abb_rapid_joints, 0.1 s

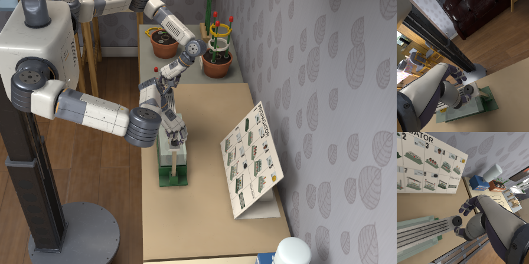R joints 78 11 -109 101 46 -97 132, 488 -16 1055, 0 0 -100, 82 -57 0, 39, tips 15 19 124, 25 73 125, 6 73 125, -10 42 58, -22 41 53. L joints 77 49 -101 83 111 -93 -133, 446 295 1055, 0 1 -100, 97 26 0, 37, tips 15 -21 124, 24 -73 125, 6 -72 125, -10 -41 58, -22 -41 52. Torso joints 930. Camera 522 -1214 2295, 3 71 -71, 100 2 7
T_ROB_R: MoveAbsJ [78.2,11.0,-109.2,101.1,45.7,-96.6,132.4], vmax, fine, tool0;
T_ROB_R: g_MoveTo 38.7;
T_ROB_R: Set_thumb [15.5,19.4,124.3];
T_ROB_R: Set_index [24.5,73.3,125.4];
T_ROB_R: Set_middle [6.0,73.0,125.0];
T_ROB_R: Set_ring [-9.9,42.0,58.1];
T_ROB_R: Set_little [-21.8,40.5,52.5];
T_ROB_L: MoveAbsJ [76.6,48.6,-101.0,83.2,111.3,-93.1,-132.8], vmax, fine, tool0;
T_ROB_L: g_MoveTo 36.6;
T_ROB_L: Set_thumb [15.2,-21.2,123.9];
T_ROB_L: Set_index [24.0,-73.5,125.4];
T_ROB_L: Set_middle [6.1,-72.0,124.8];
T_ROB_L: Set_ring [-9.9,-40.6,58.4];
T_ROB_L: Set_little [-21.9,-40.8,52.5];
Set_torso [929.8];

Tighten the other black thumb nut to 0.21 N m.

T_ROB_R: MoveAbsJ [83.2,17.9,-115.3,109.6,36.6,-79.0,114.1], vmax, fine, tool0;
T_ROB_R: g_MoveTo 40.5;
T_ROB_R: Set_thumb [14.8,18.5,124.7];
T_ROB_R: Set_index [23.7,74.2,125.9];
T_ROB_R: Set_middle [5.9,75.0,124.5];
T_ROB_R: Set_ring [-9.9,39.0,62.1];
T_ROB_R: Set_little [-21.8,39.5,55.5];
T_ROB_L: MoveAbsJ [74.0,56.1,-97.4,86.0,118.0,-81.2,-113.6], vmax, fine, tool0;
T_ROB_L: g_MoveTo 39.2;
T_ROB_L: Set_thumb [15.3,-19.5,124.0];
T_ROB_L: Set_index [23.9,-73.8,125.4];
T_ROB_L: Set_middle [6.1,-73.3,124.8];
T_ROB_L: Set_ring [-10.0,-40.4,62.1];
T_ROB_L: Set_little [-20.9,-39.8,57.5];
Set_torso [928.9];
